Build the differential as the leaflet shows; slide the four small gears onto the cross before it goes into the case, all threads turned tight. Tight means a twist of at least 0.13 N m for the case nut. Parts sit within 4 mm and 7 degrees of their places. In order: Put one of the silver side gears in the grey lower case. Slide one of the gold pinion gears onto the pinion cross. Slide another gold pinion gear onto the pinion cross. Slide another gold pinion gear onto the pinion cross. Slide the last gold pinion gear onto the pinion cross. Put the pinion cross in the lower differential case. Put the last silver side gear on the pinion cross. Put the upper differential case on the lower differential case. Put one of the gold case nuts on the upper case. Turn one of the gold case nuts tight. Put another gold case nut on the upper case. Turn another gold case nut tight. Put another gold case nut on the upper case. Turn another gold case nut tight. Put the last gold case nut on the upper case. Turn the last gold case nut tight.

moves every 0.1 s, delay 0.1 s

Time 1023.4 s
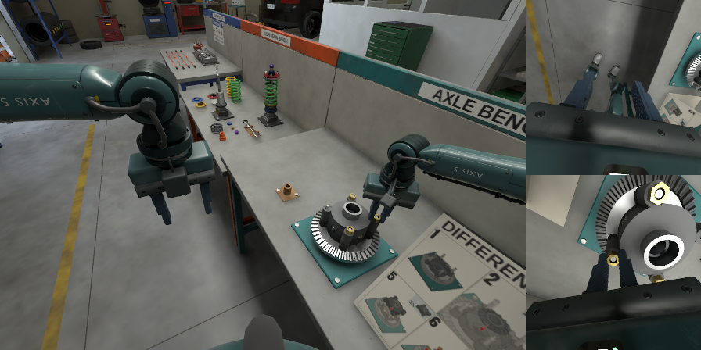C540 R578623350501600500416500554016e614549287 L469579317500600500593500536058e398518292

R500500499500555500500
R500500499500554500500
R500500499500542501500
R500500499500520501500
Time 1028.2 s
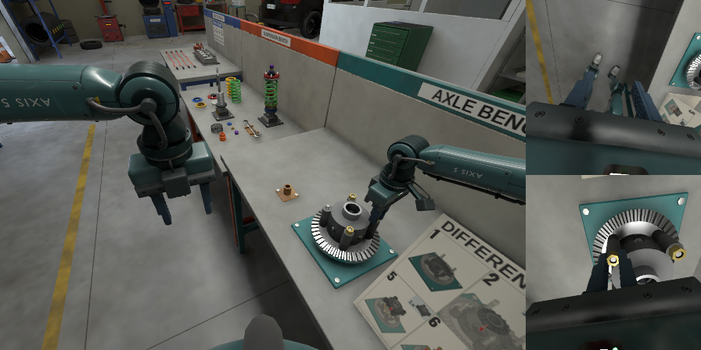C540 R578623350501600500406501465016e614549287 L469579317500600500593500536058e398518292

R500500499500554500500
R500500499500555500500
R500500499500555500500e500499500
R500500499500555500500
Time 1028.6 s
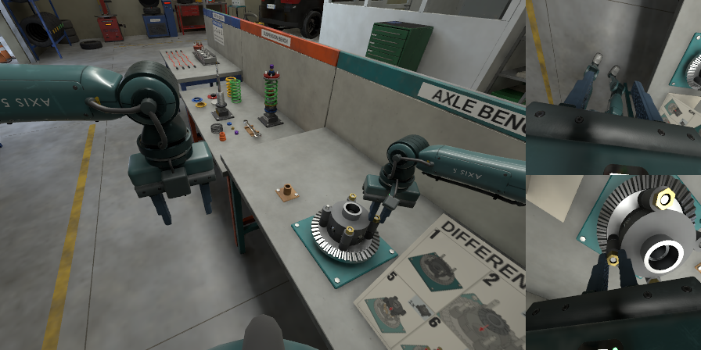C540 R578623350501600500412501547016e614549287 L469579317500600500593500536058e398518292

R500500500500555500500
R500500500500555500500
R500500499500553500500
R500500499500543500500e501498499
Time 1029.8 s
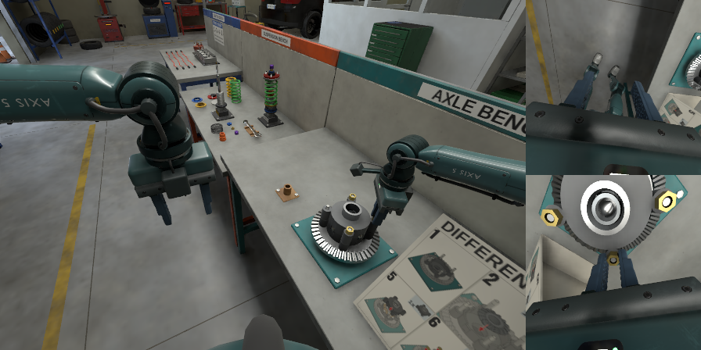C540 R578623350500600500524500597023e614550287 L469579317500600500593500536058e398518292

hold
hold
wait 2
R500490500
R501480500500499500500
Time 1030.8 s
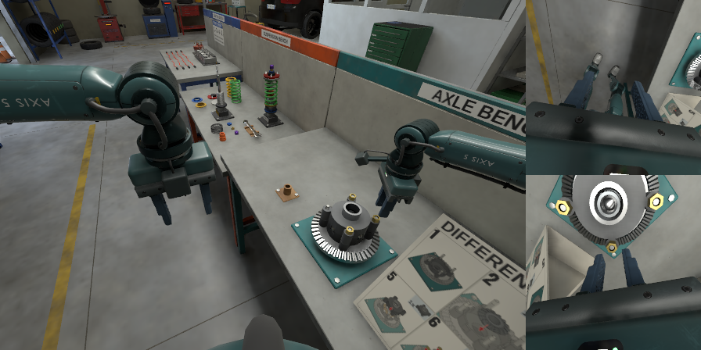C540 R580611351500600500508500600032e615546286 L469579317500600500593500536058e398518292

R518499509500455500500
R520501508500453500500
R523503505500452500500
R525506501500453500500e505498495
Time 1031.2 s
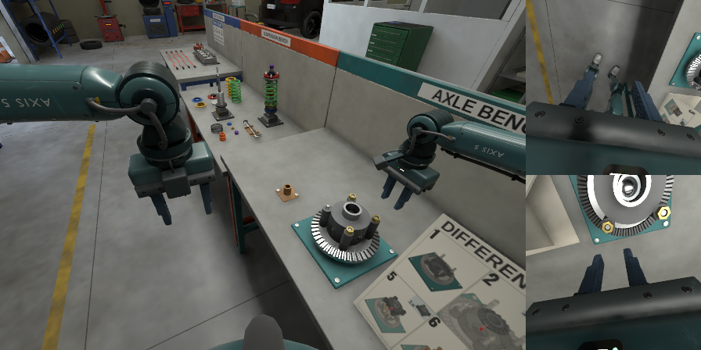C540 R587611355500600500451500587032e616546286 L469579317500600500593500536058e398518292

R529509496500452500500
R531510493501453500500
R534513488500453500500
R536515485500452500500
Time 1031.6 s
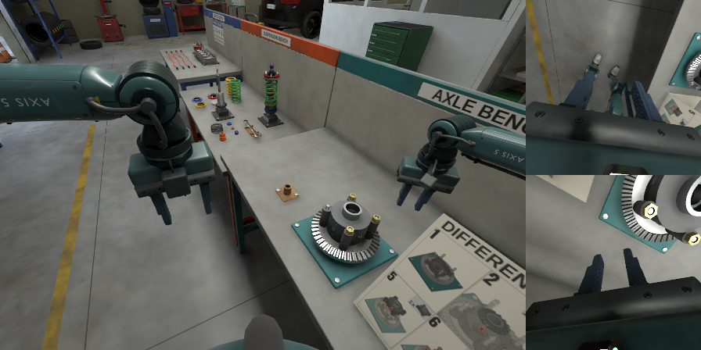C540 R601615353500600500403500524032e621546280 L469579317500600500593500536058e398518292

R539517482498453499500
R543517480496453498500
R547518477494454497500
R550518474493454495500
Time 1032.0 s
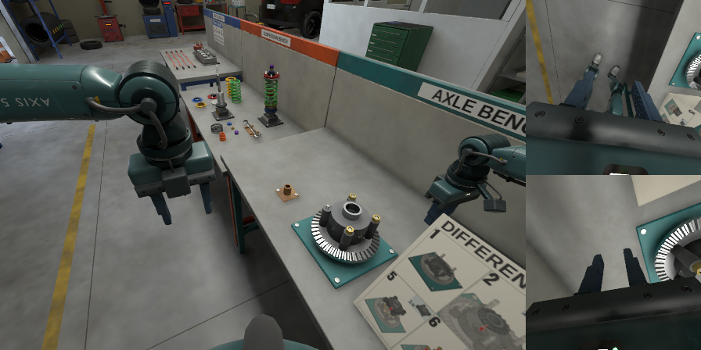C540 R620622344503600496411501454032e625548273 L469579317500600500593500536058e398518292

R553519473493454493500
R555519473493455491500
R555519474495455489500
R555518475497455488500e512496474
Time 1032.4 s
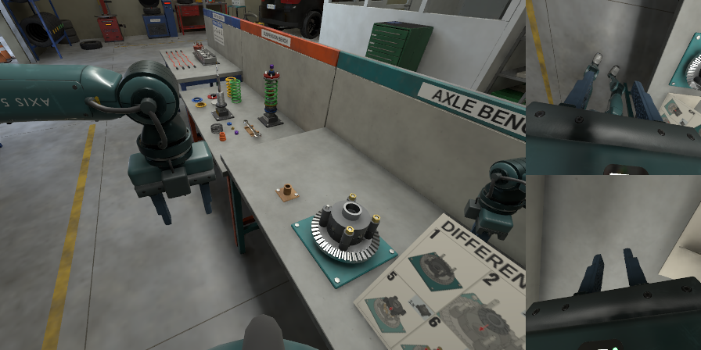C540 R643631332519598493461501408032e629549265 L469579317500600500593500536058e398518292

R554518476499455488500
R553518478501455489500
R552519477502455489500
R548518480504458490500
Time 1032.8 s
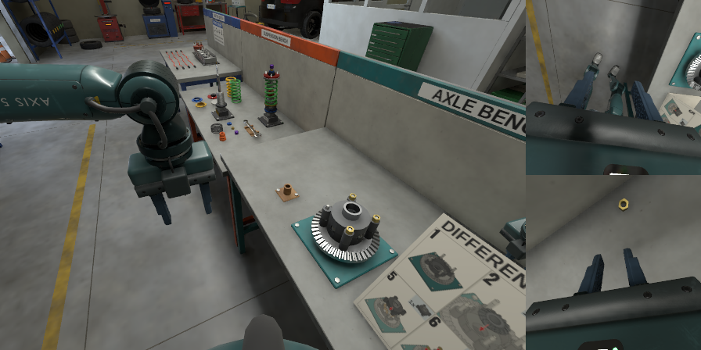C540 R665638323534594508521501402032e633548255 L469579317500600500593500536058e398518292

R537520489504470493500
R525521498503483496500
R512514503501492498500
hold
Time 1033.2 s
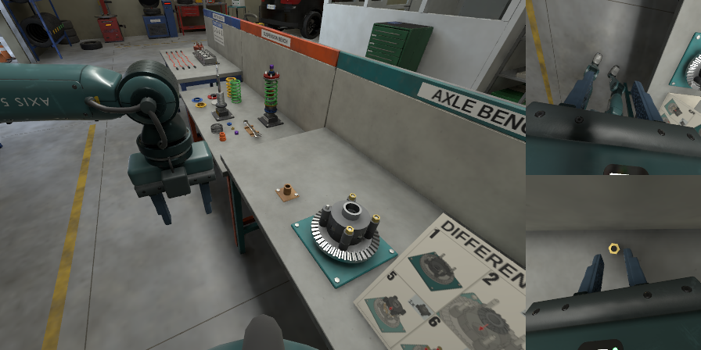C540 R682647317536589530564500423032e634551251 L469579317500600500593500536058e398518292

hold
hold
hold
hold
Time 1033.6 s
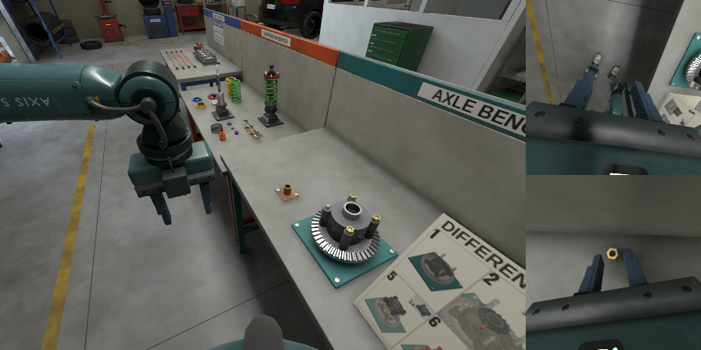C540 R683648317536588530564500423032e634551251 L469579317500600500593500536058e398518292

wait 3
R502506504501498500500
R505511507501497500500
R505512506500498500500
R504510504
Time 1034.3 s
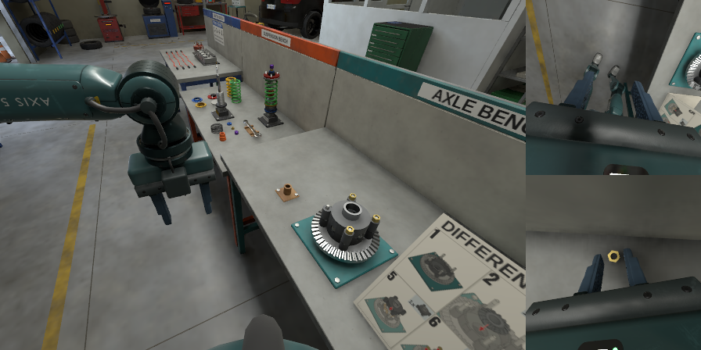C540 R684651319535588532566501425032e632555255 L469579317500600500593500536058e398518292

R502505501
hold
R500500500
R500500500500500500468
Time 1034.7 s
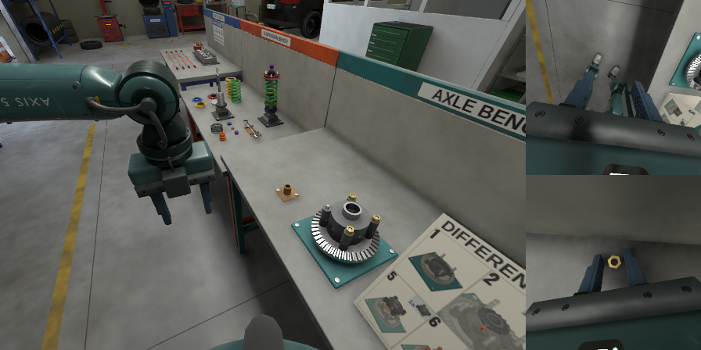C540 R685653320535588532567501425032e632556256 L469579317500600500593500536058e398518292

hold
hold
hold
hold
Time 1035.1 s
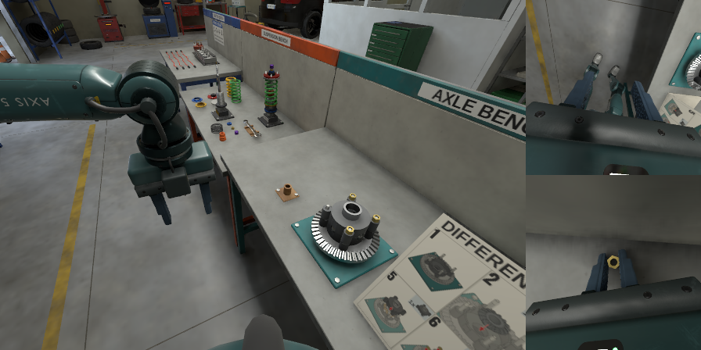C540 R685653320535588532567501425016e632556256 L469579317500600500593500536058e398518292

hold
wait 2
R496490498
R490480497
R478476507
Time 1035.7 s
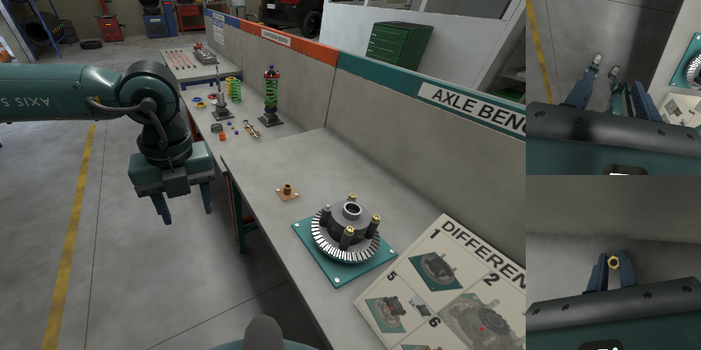C540 R682648319535588532567501425016e633552252 L469579317500600500593500536058e398518292

R468475521
R462476531
R459478535
R459478536e496495517
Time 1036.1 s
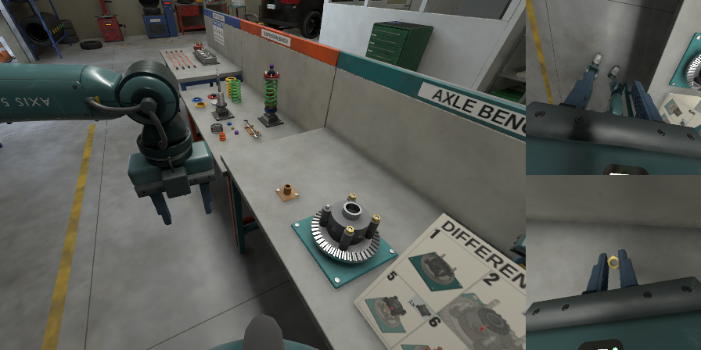C540 R666638331535588532567501425016e634548252 L469579317500600500593500536058e398518292

R459477537
R459478536
R458479537
R459478536
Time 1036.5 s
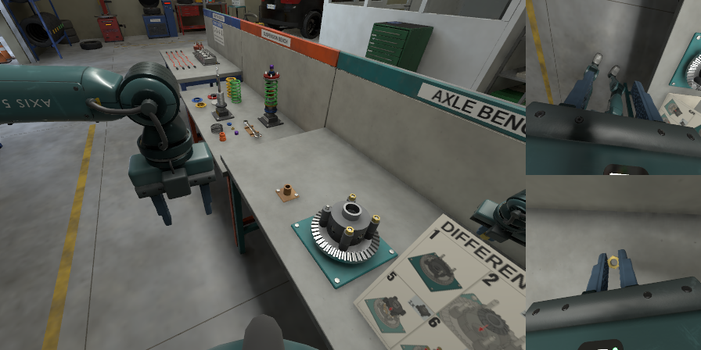C540 R648628348535588532567501425016e631547262 L469580317500600500593500536058e398518292

R458478536
R457479534500499500500
R456480531
R454482523
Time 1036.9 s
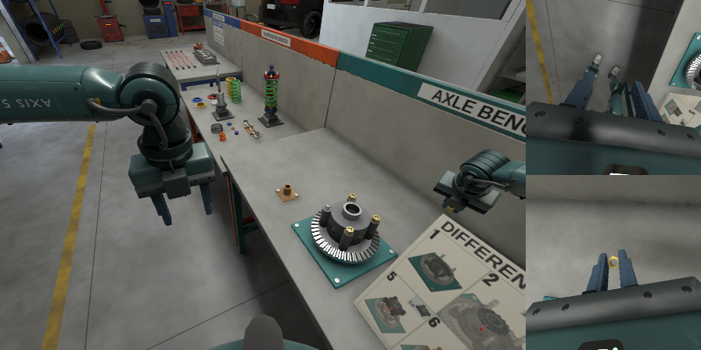C540 R629619363534588532567501426016e624547275 L469580317500600500593500536058e398518292

R450485516e485494522
R446488508e485494521
R443490502
R442491500
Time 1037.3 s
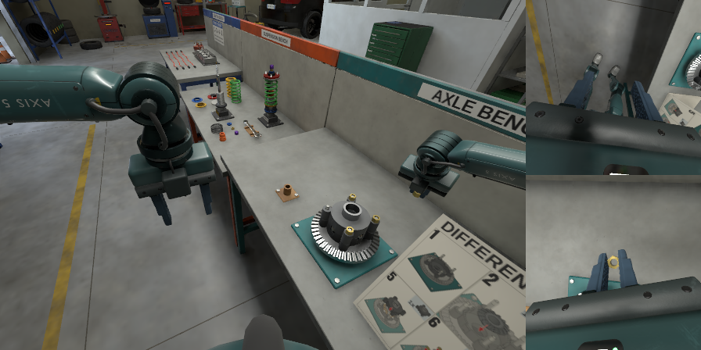C540 R605613367534588532567501426016e617545284 L469580317500600500593500536058e398518292

R442492499
R442493498
R441495497
R442498496
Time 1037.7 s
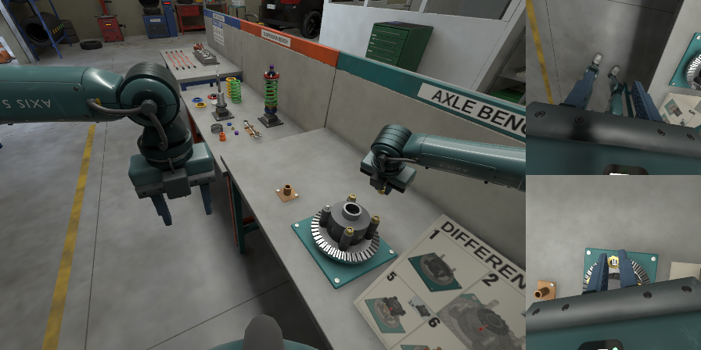C540 R582610366534588532567501426016e611545291 L469580317500600500593500536058e398518292

R443502494
R442505492
R447508492
R464516494
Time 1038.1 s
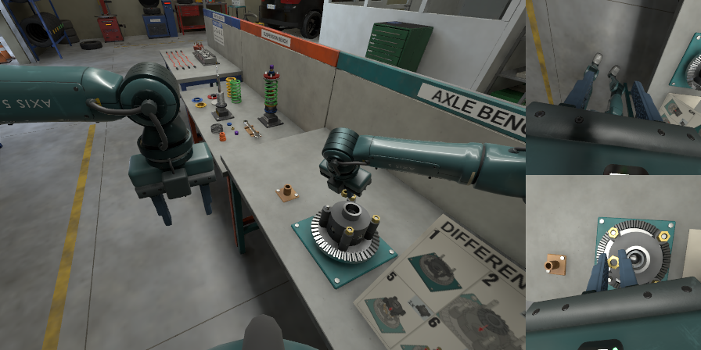C540 R554612363534588532567501426016e594547302 L469580317500600500593500536058e398518292

R482522497
R495515499500500500500
hold
hold
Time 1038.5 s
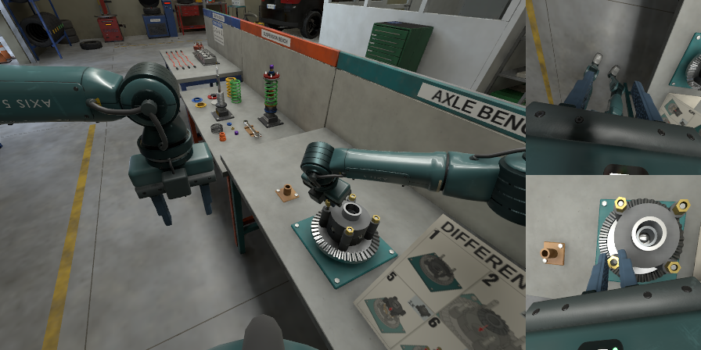C540 R549618362534588532567501426016e590550304 L469580317500600500593500536058e398518292

hold
R499501500
R499504500
R500507499
R500508499
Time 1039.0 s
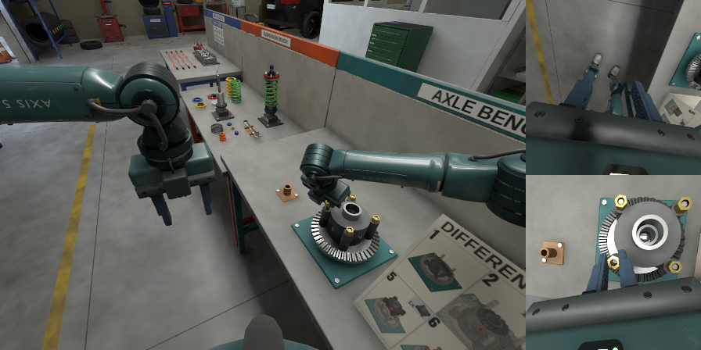C540 R549620362534588532567501426016e590551304 L469580317500600500593500536058e398518292

R500506500
hold
hold
hold
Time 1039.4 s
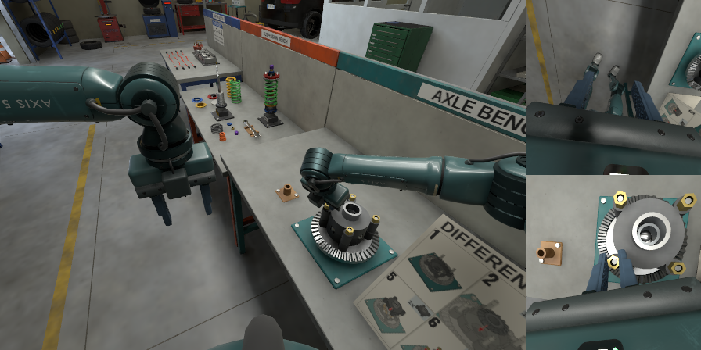C540 R549621362534588532567501426016e589552304 L469580317500600500593500536058e398518292

R499499500500500500510
R499499500500500500509
hold
hold
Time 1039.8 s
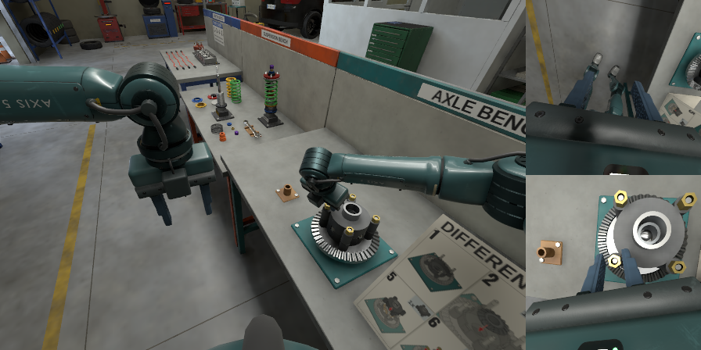C540 R549621362534588532567501426025e589552304 L469580317500600500593500536058e398518292

R501500500498498501500
R500501499490488509500
R498502499480478517500
R498501498475474518500
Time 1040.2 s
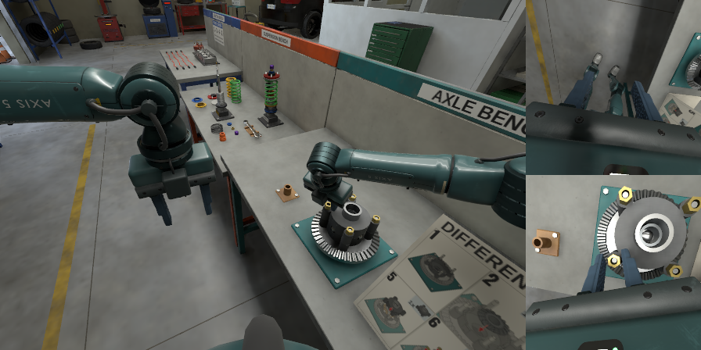C540 R549622362518596522579499439025e594551302 L469580317500600500593500536058e398518292

R498501498475471515500
R498500499483466508500
R498500499494462502500
R500500499499460500500
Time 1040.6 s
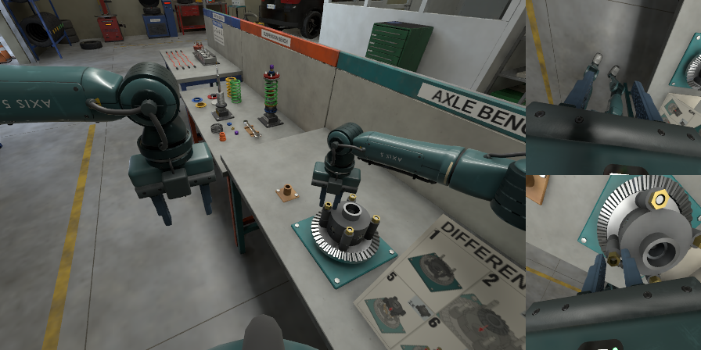C540 R548622361500600500599500484025e592552302 L469580317500600500593500536058e398518292

R500501500500462500475
R500501501500476500500
hold
hold
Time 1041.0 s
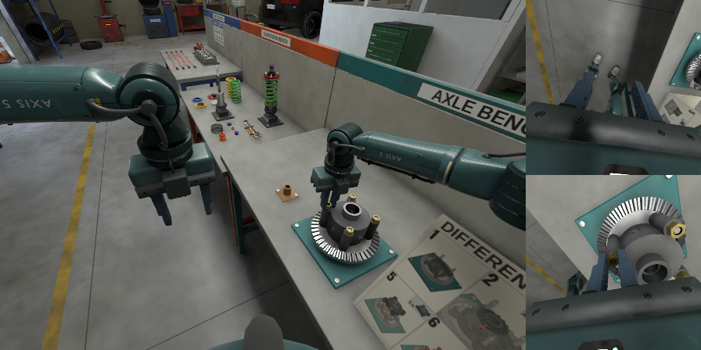C540 R548622361500600500598500521016e592552303 L469580317500600500593500536058e398518292

hold
hold
R501501500
R501502500
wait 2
R500502500500524500500
R500503500500548500500
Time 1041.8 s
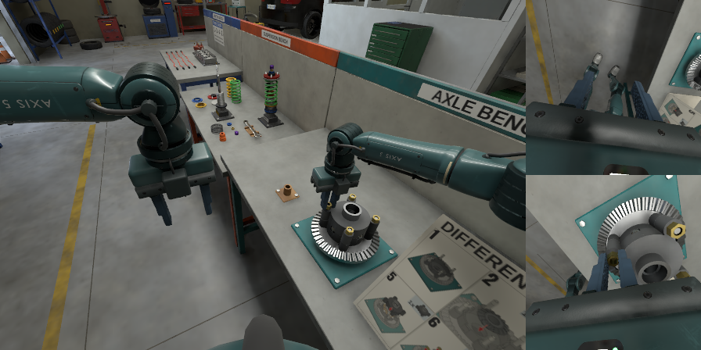C540 R548622361500600500600500506016e592552303 L469580317500600500593500536058e398518292

R500503500500556500500
R500503500500557500500
R500503500500558500500
R500503500500559500500
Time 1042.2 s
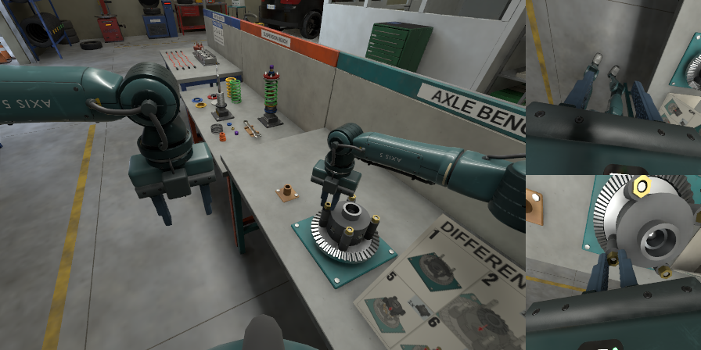C540 R548622361500600500570500428016e592553303 L469580317500600500593500536058e398518292

R500503500500558500500e500498501
R499503500500558500500
R499502501500558500500
R499502501500557500500
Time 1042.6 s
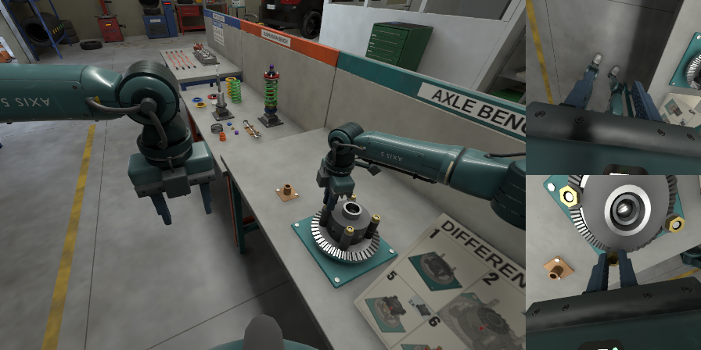C540 R548622361500600500489500401016e592552303 L469579317500600500593500536058e398518292

R499502501500557500500
R499502501500558500500
R499502502500557500500
R499502502500558500500
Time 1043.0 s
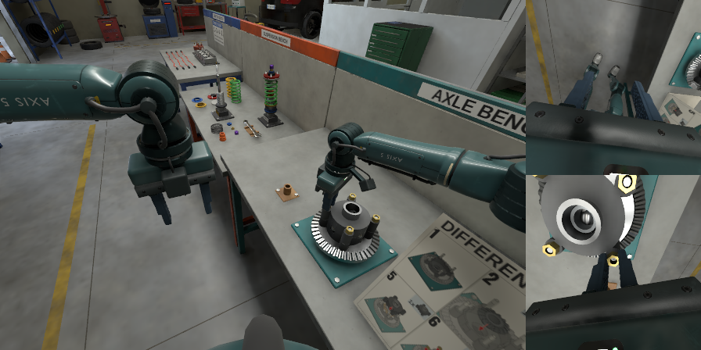C540 R548622361500600500417500444016e592553303 L469579317500600500593500536058e398518292

R500502502500558500500
R500502502500558500500
R500502502501559500500
R500502502501558500500
